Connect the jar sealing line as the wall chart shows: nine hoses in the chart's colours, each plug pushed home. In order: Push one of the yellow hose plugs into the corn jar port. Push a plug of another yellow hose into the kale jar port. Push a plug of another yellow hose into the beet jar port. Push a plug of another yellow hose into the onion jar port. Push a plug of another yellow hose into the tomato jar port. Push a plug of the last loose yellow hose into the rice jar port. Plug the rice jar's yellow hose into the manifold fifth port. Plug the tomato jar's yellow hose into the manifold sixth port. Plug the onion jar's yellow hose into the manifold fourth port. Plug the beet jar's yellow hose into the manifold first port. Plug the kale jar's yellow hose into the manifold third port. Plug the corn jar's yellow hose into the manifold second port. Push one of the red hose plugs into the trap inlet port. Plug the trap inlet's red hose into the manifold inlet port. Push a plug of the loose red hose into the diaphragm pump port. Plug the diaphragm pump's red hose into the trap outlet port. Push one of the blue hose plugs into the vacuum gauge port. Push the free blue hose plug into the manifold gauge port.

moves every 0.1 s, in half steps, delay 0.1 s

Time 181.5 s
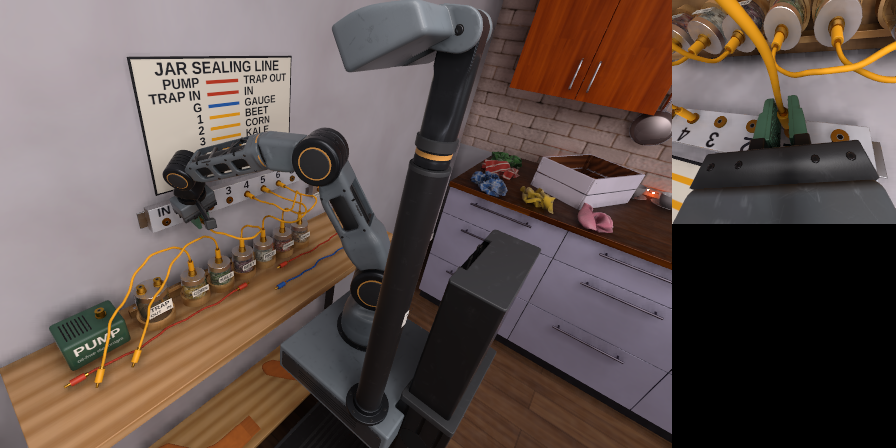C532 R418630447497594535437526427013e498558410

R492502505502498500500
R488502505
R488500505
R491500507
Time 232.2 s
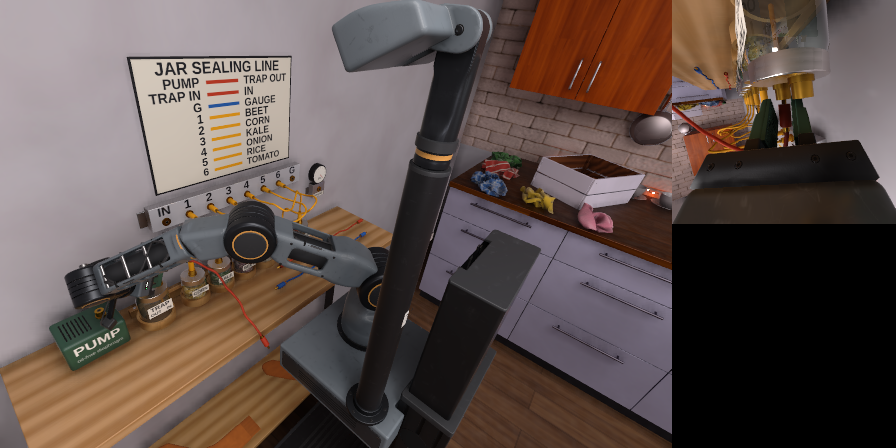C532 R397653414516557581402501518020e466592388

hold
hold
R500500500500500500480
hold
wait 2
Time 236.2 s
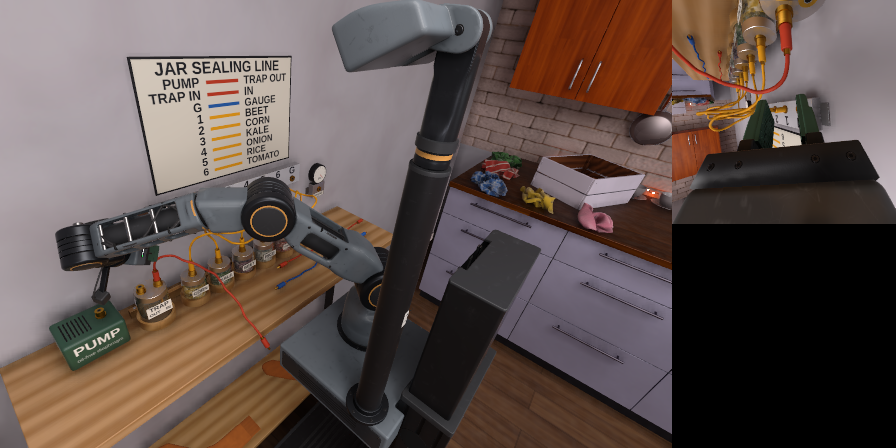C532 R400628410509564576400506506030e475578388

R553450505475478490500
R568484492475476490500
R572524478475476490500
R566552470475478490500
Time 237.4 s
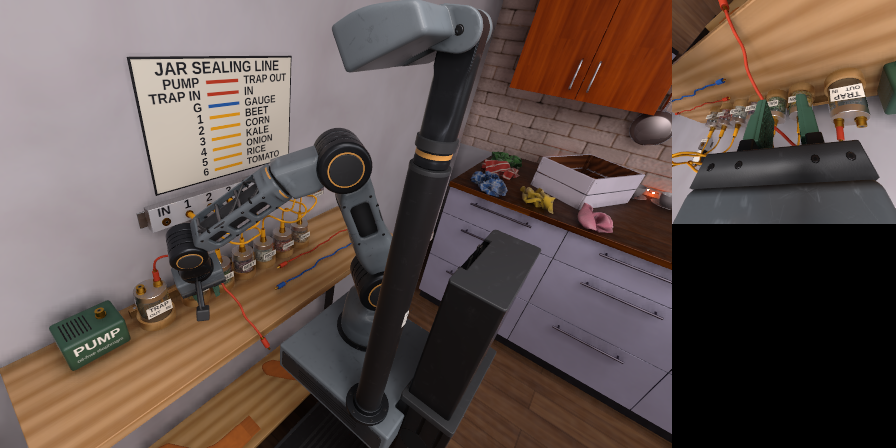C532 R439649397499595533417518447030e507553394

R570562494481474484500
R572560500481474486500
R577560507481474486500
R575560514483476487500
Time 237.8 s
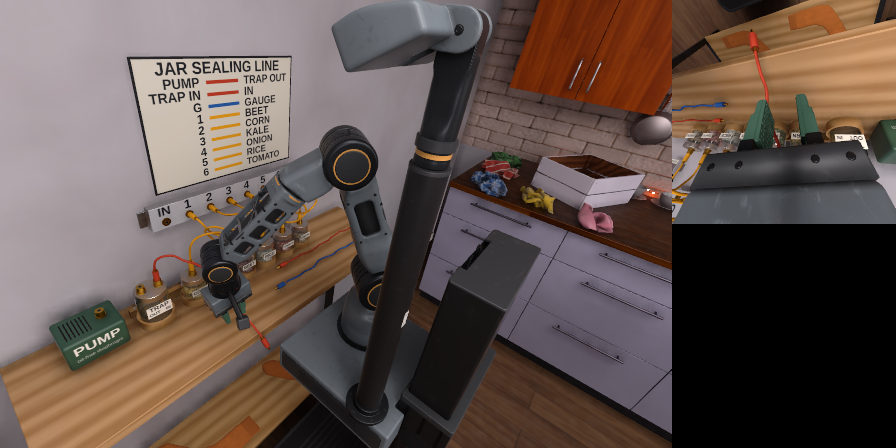C532 R454662396504598519431517429030e509552395

R568560516487484491500
R556558515494492495500
R535552509
R516538505
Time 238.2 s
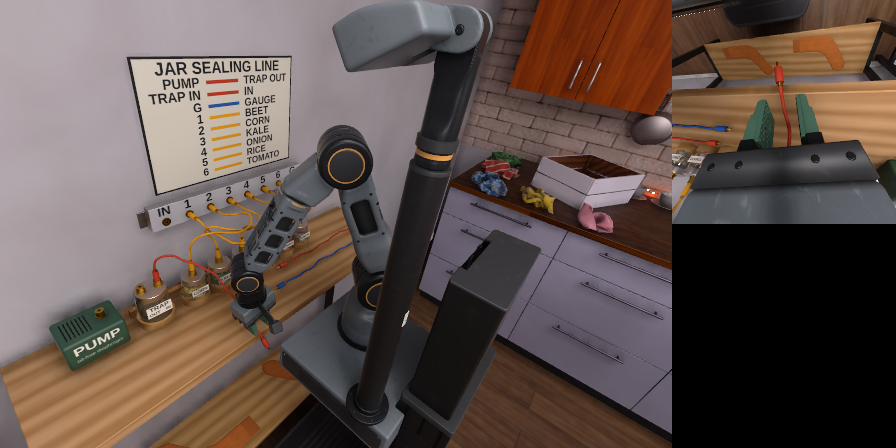C532 R468675399509599512440515421030e508552397

R506518501500500500500
hold
hold
R498500500
R500506500502502498500
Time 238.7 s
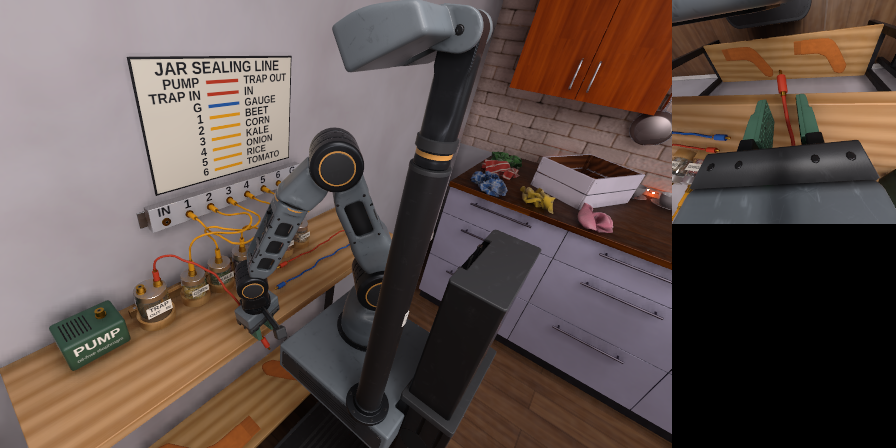C532 R469678399509599512440515421030e504554397

R502518502506510495500
R506530501511516493500
R508536503513520489500
R508540503513520489500
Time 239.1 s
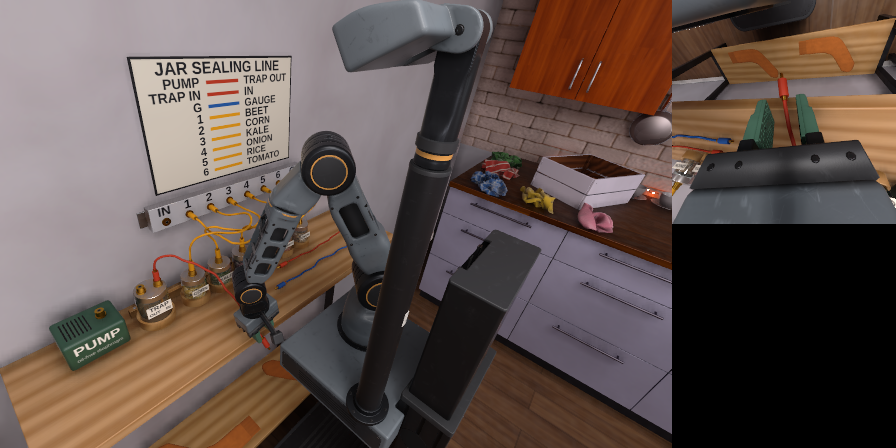C532 R469682399513598516436520426030e499556396

R506544503509514493500
R506542503506508497500
R506532503
R504522504
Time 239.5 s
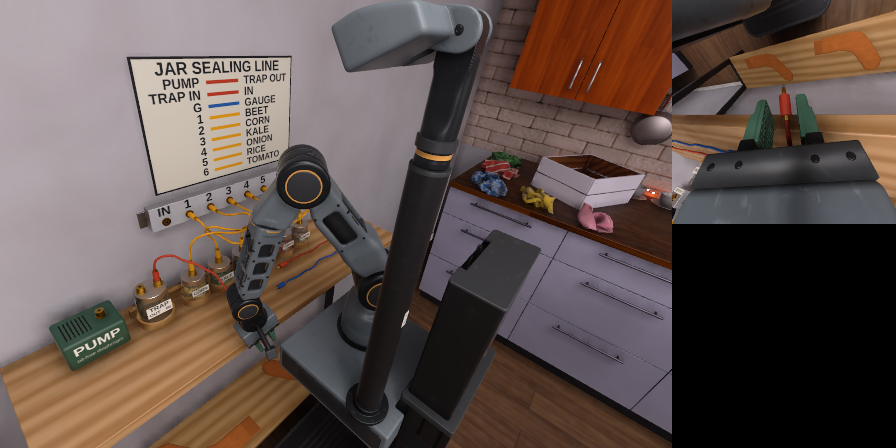C532 R471691400520596521430529435030e489563394

hold
hold
hold
hold
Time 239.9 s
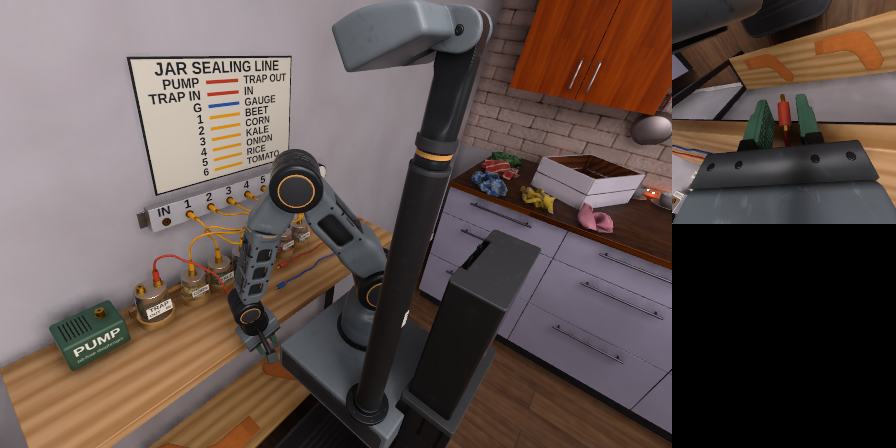C532 R471694401520596521430529435030e487565394

R500500500500500500470
hold
hold
hold
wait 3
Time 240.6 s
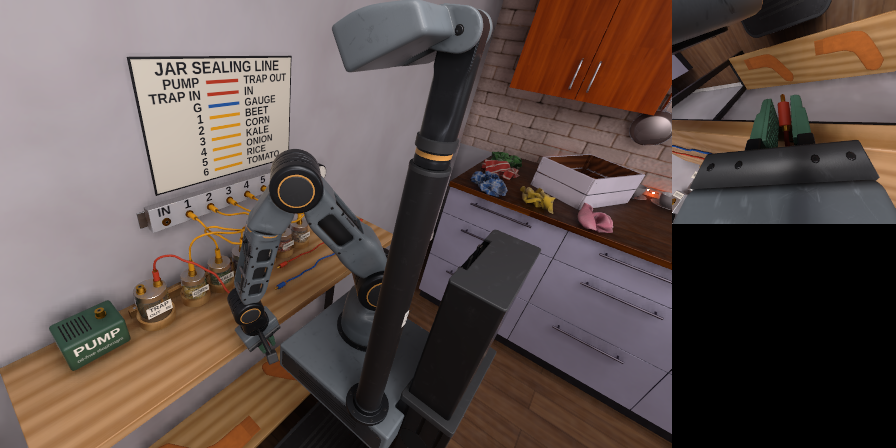C532 R471694400520596521430529435014e487565394

hold
R500490498
R497466492
R496442480498498498500
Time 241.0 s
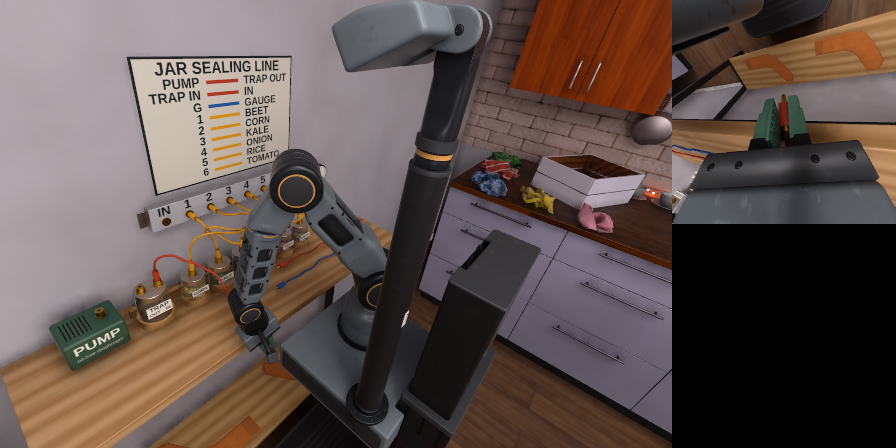C532 R471693400520596521430529435013e487564394

R495422460498490496500
R493416444497482492500
R493420440497474488500
R493430444497468486500
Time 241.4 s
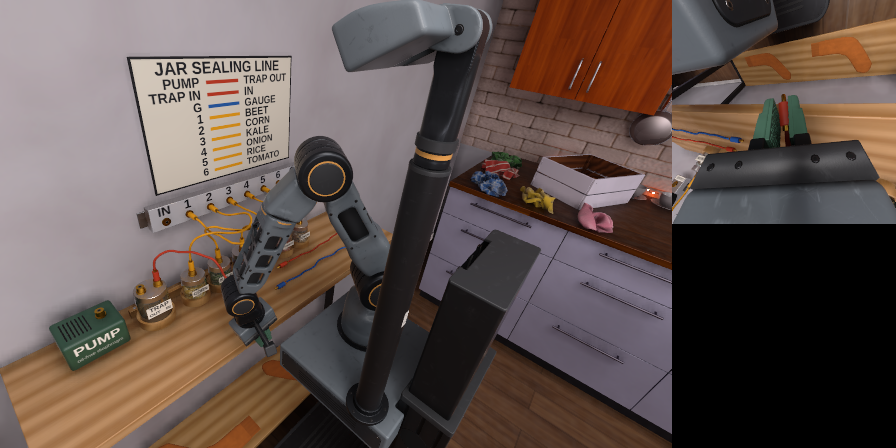C532 R470678393521595521435530430013e500556392

R494438450497466484500
R494444456495464484500
R493446462495464484500
R489444469497464484500
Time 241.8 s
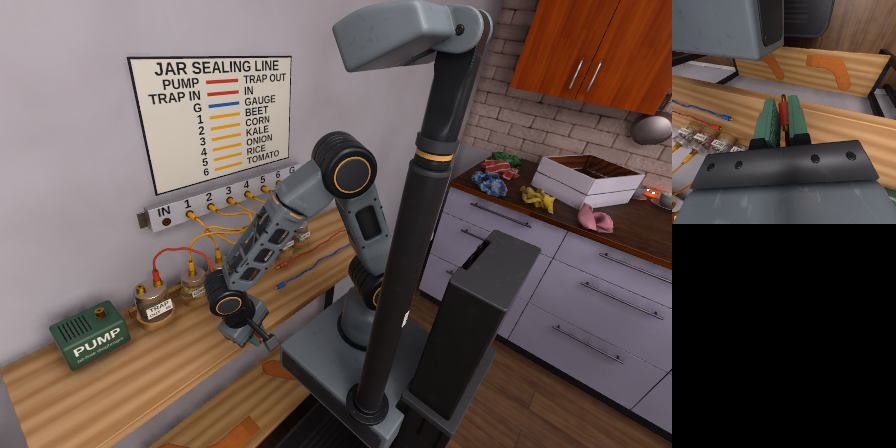C532 R469664382525594524458533416013e508553389

R484442475497464484500
R478440482495464484500
R477442492495466484500
R474442502497464486500
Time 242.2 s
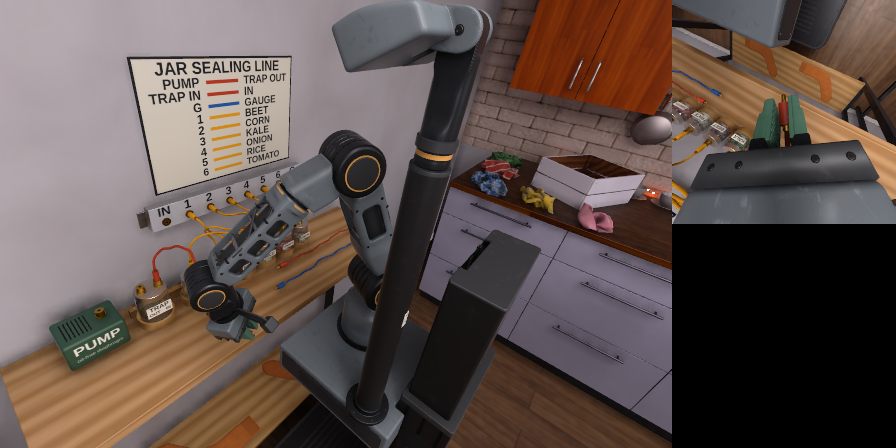C532 R465651376528592528486533407013e511552389

R469444511497464486500
R466448519497464486500
R462452527499464486500
R463454531499464488500
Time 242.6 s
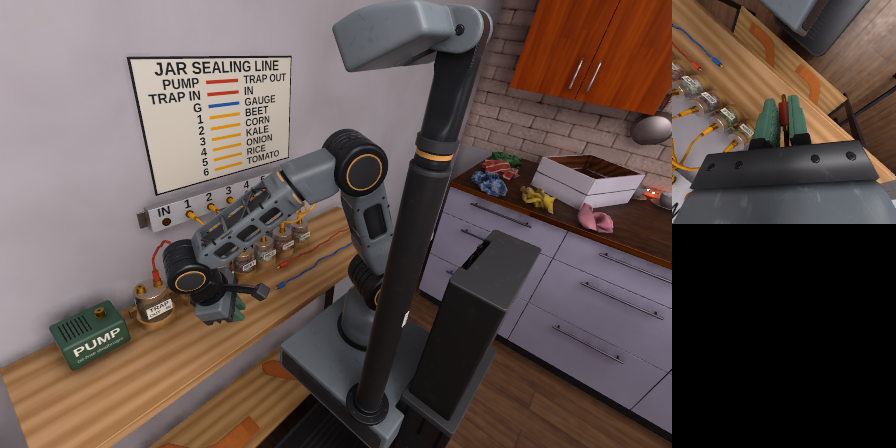C532 R459639378530589533514530406013e512552390

R463456533499464490500
R461458535499462492500
R461458535499462492500
R461458535499462492500
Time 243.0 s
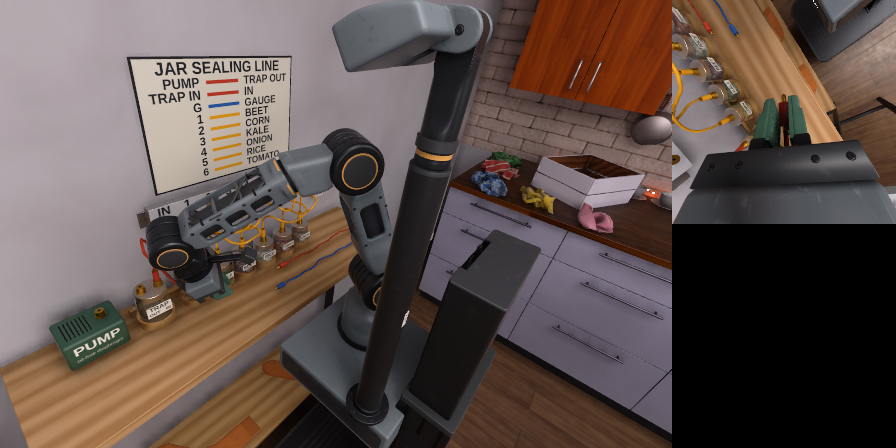C532 R451630385527588540542526413013e511552391

R461458535499462492500
R461458537499462492500
R463458535499462492500
R463458535499462492500
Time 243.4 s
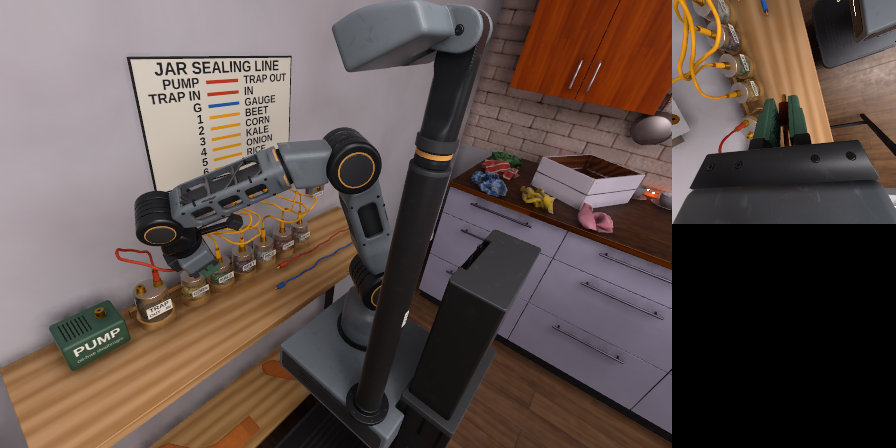C532 R442620393520587545566522428013e510552392

R461458535501462492500
R461458535501462490500
R461458535501464490500
R461458535503464490500
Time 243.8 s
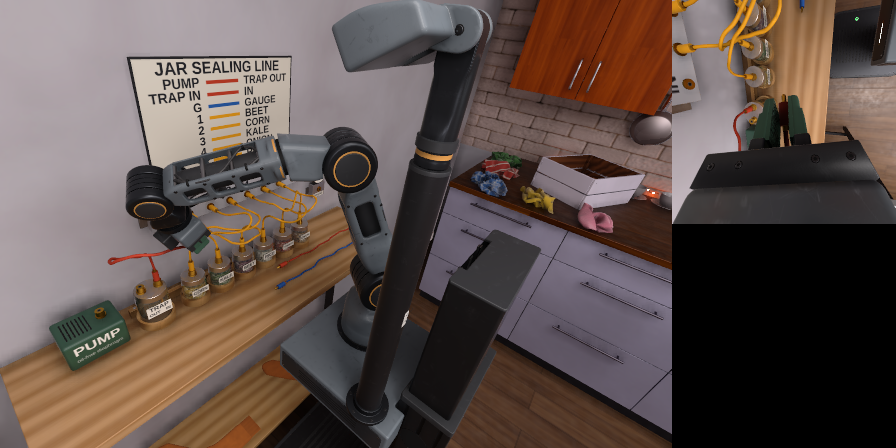C532 R434611400513586550585516450013e508552394

R461456535507464487500
R463458535509464487500
R463458535509464487500
R461456535509464487500
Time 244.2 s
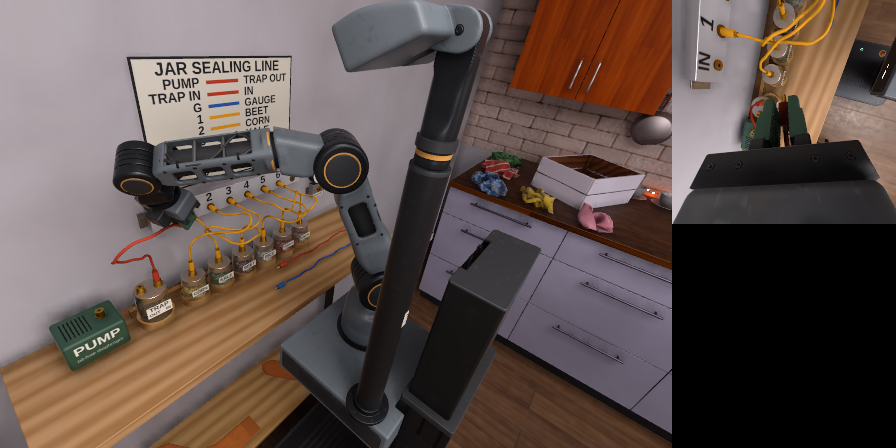C532 R425602408507583555596509475013e505554395

R461456535509464487500
R461458535509466487500
R461458535509466487500
R461456535509464487500
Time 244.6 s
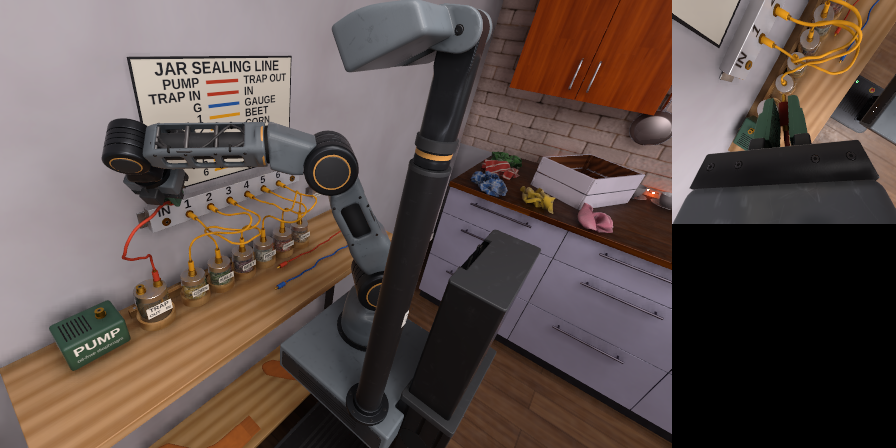C532 R417593416500579561600499501013e501556396

R461458535509464487500
R461458535509464487500
R459462538513466489500
R457470540517468490500
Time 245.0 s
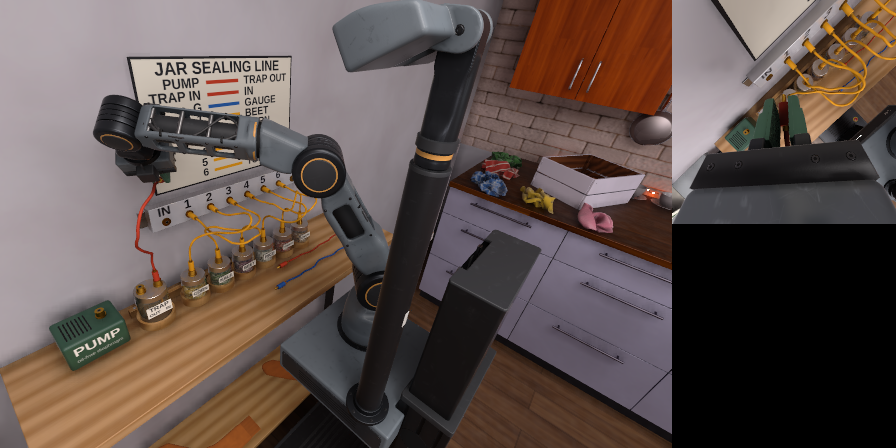C532 R408583423491576564595488528013e496558397

R457490540522468494500
R465516533524470494500
R480540522524470494500
R495556508524470496500
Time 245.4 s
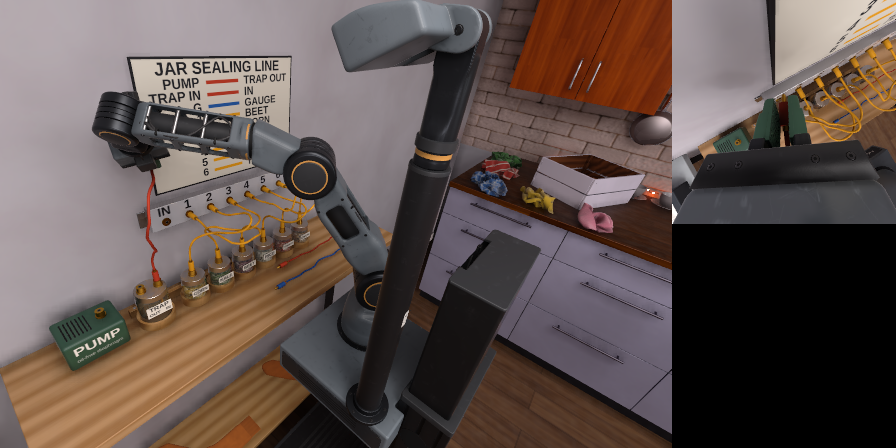C532 R399581432480567571586477546013e493560399

R504562498524470496500
R505564494524470494500
R508568495524470494500
R510576495522472494500
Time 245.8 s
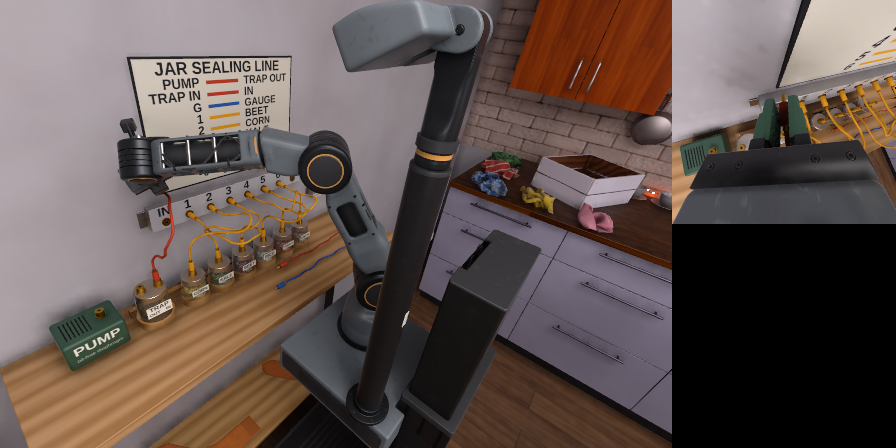C532 R399594432465555576572464559013e500556398

R512588495520474494500
R512596499516480495500
R513596507510488497500
R511582515504494500500
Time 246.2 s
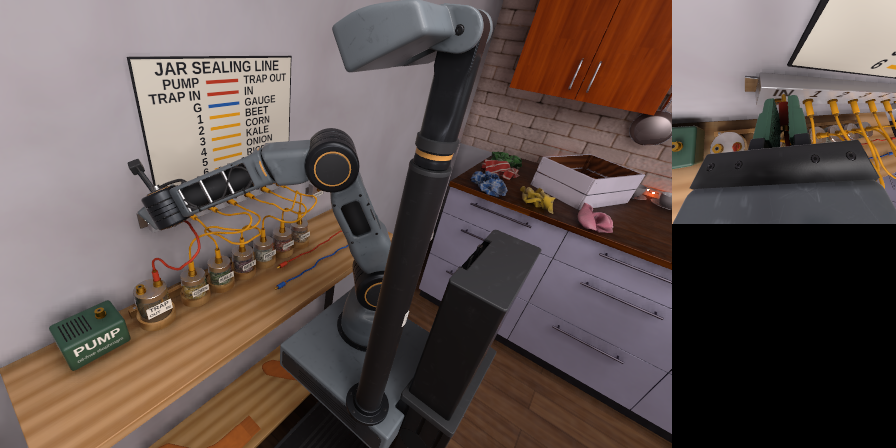C532 R401613432453545576558452565013e502555398

R508560521
R506540520
R503518512
hold
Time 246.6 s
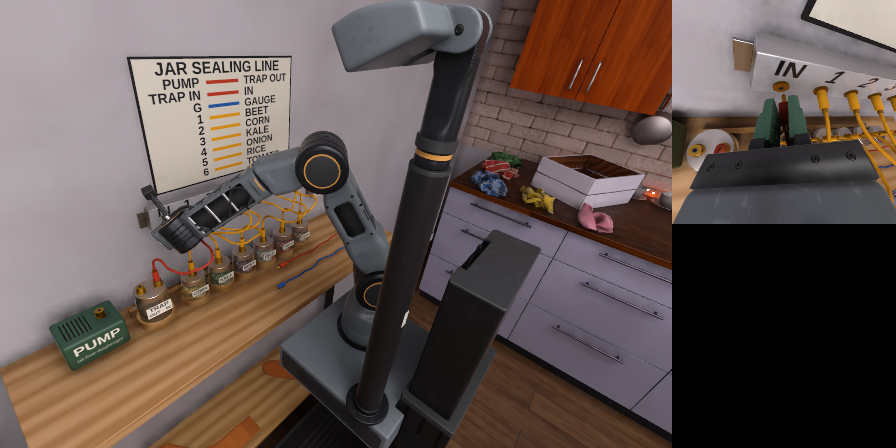C532 R403626435451544575556451566013e498557399

hold
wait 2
R498498500
R494500501500500498500
R490502503
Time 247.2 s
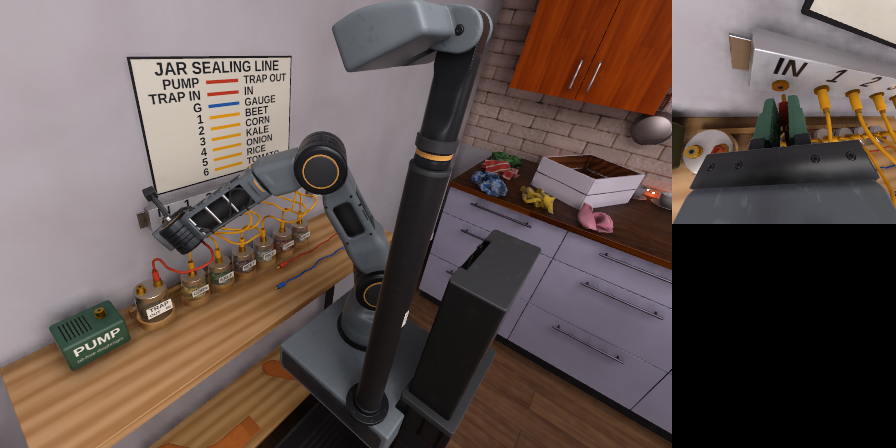C532 R403627436451544575556450566013e498557399

R490502505
R491498507
R491498507
R493500507
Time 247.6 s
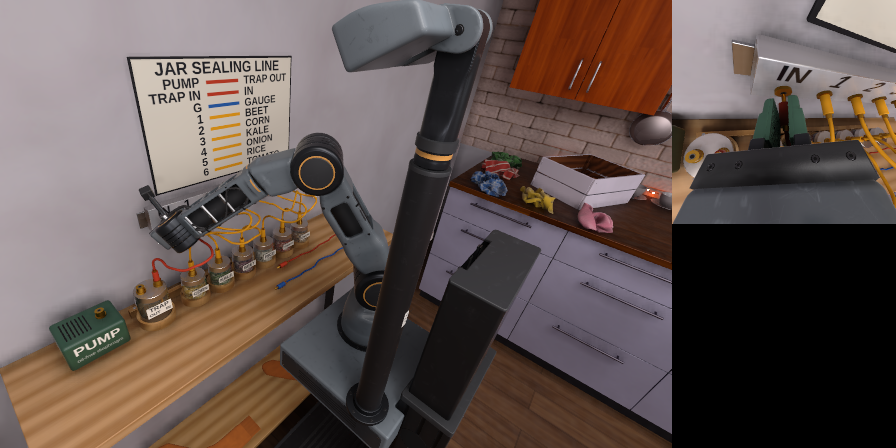C532 R401627437451545575556450566013e496558400

R495500506
R493502507
R493502507
R493500507
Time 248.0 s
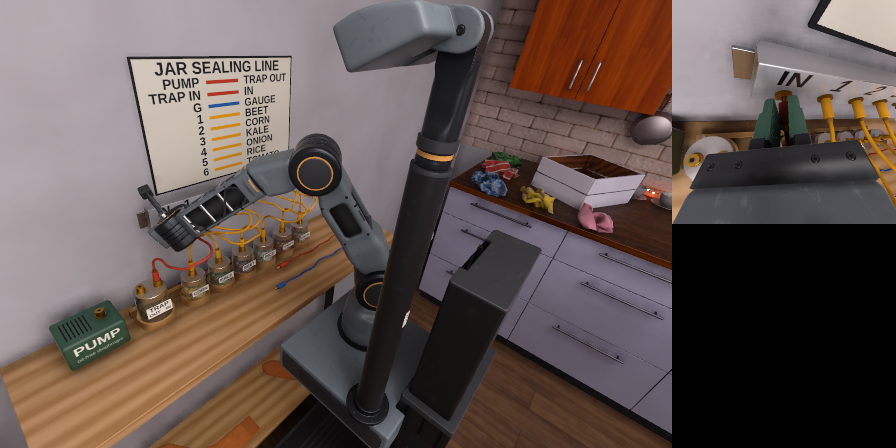C532 R400627437451545575556450566013e495559400

R491500509
R493502507
R491502509
R489502509
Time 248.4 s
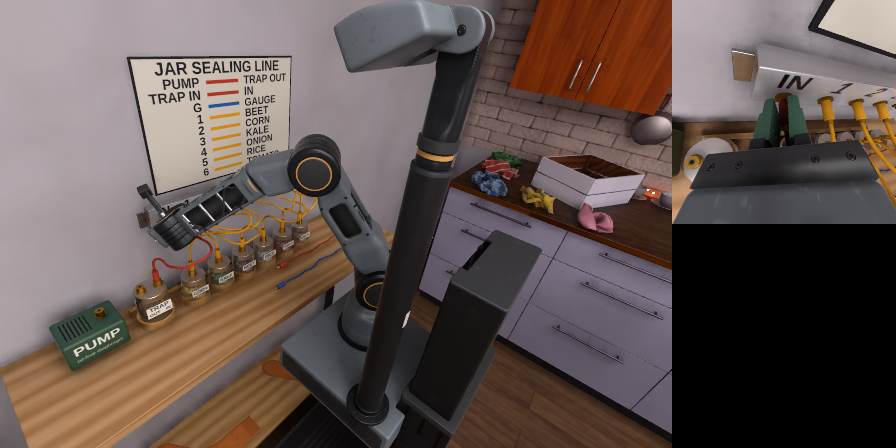C532 R399627438452545575556450566013e495559400

R487502511
R483502514
R481502518
R481502516
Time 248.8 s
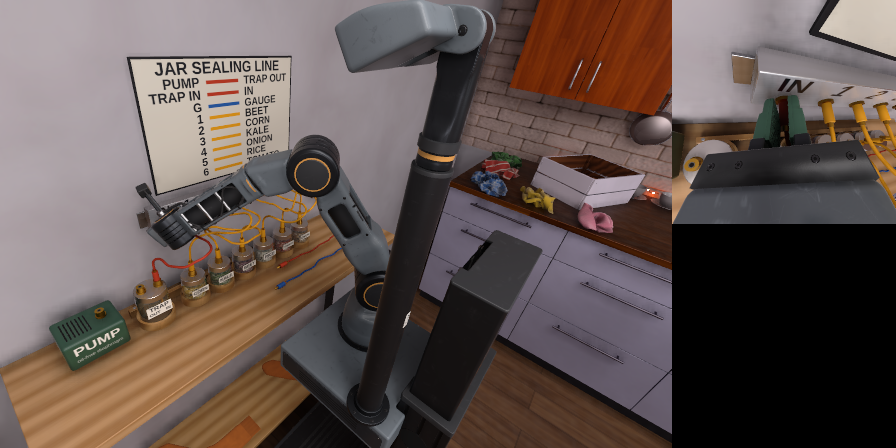C532 R398627439452545575556450566014e494559401

R498502502500500500500
hold
R498502502502498502500
hold
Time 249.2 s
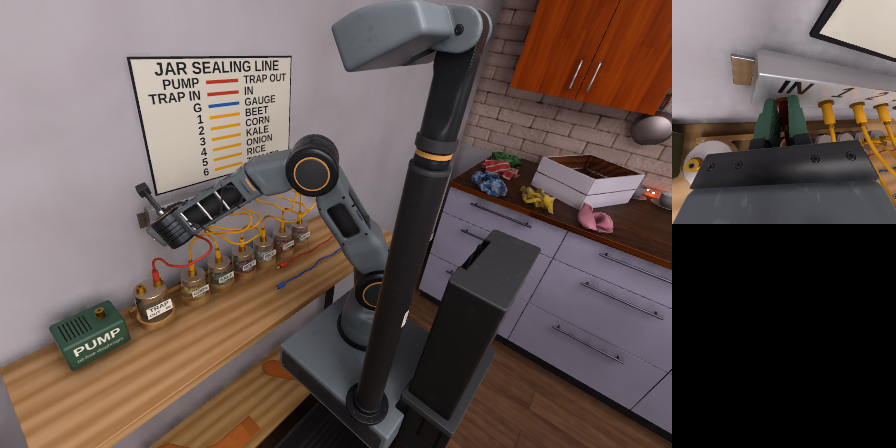C532 R398627439452545575556450566013e494559401

hold
hold
R500500500
hold
hold
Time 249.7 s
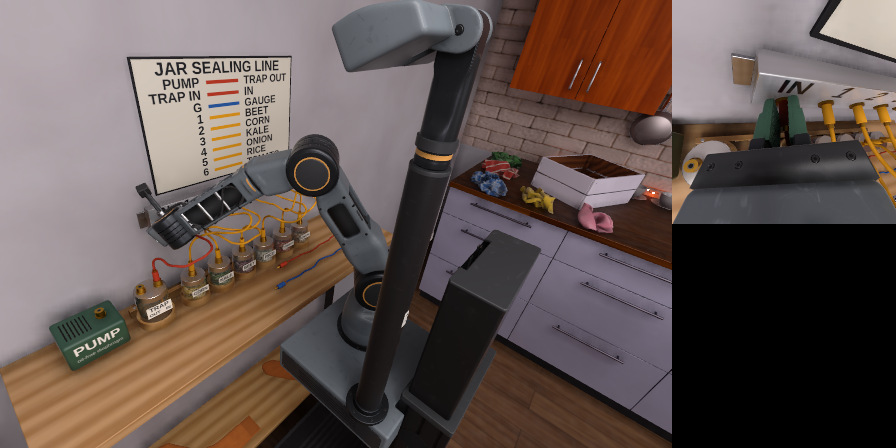C532 R398627439451545575556450566013e494559401

hold
R500500500500500500540
R500500500500500500540
R500500500500500500540
R500500500500500500540
R500500500500500500540
R500500500500500500540
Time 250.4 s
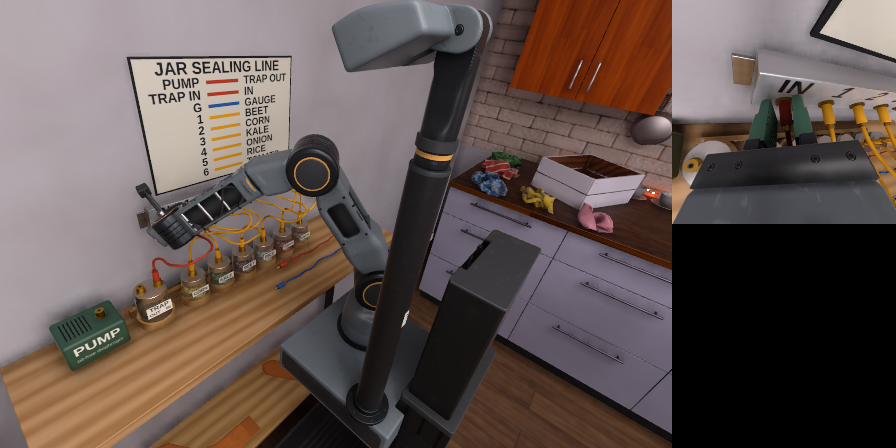C532 R398627439451545575556450566026e494559401

hold
hold
hold
hold
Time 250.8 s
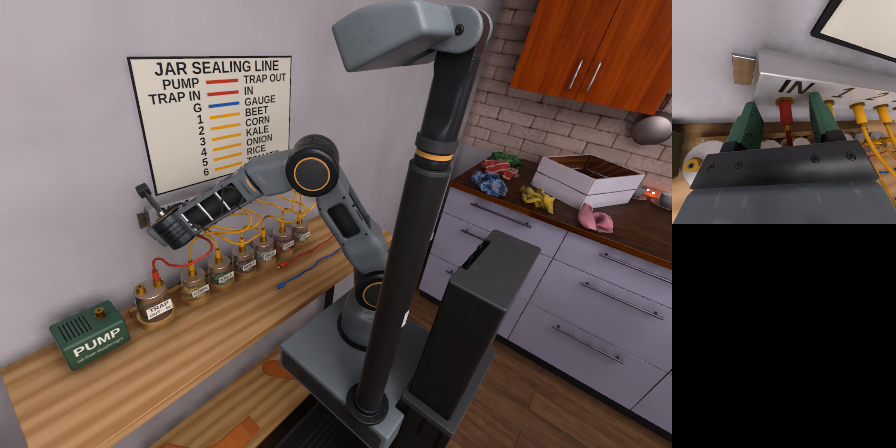C532 R398627439451545575556450566061e494559401

R502498498
R515488485
R529470469
R540440470498502502500
